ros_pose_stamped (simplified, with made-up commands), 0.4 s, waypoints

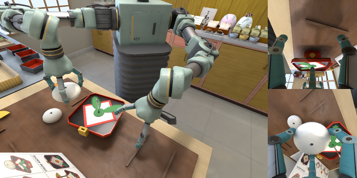R 374 -392 164, 0 0 -100, 40 92 0, 98, tips 0 -59 147, 49 28 146, -49 28 147. L 526 -142 89, -20 -32 -93, 98 -7 -19, 142, tips 0 82 147, 71 -41 147, -71 -41 147. Base. Camera 825 -236 515, -75 20 -63, 22 97 5
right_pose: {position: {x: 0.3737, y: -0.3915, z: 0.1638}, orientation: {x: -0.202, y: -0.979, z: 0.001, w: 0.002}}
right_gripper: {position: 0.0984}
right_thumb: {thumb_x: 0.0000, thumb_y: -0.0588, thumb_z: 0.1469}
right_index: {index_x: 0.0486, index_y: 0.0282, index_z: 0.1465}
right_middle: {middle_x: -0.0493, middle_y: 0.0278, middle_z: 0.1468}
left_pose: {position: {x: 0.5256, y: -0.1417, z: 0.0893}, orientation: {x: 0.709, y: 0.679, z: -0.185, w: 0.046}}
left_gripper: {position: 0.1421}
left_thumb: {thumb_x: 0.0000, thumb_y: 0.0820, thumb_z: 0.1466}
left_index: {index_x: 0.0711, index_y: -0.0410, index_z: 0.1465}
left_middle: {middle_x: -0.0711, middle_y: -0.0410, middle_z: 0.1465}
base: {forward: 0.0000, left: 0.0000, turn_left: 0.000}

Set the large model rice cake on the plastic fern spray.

right_pose: {position: {x: 0.4319, y: -0.2912, z: 0.1934}, orientation: {x: -0.202, y: -0.979, z: -0.001, w: 0.001}}
right_gripper: {position: 0.0835}
right_thumb: {thumb_x: 0.0000, thumb_y: -0.0452, thumb_z: 0.1466}
right_index: {index_x: 0.0290, index_y: 0.0186, index_z: 0.1444}
right_middle: {middle_x: -0.0302, middle_y: 0.0178, middle_z: 0.1455}
left_pose: {position: {x: 0.5255, y: -0.1416, z: 0.0896}, orientation: {x: 0.709, y: 0.679, z: -0.185, w: 0.046}}
base: {forward: 0.0000, left: 0.0001, turn_left: 0.000}
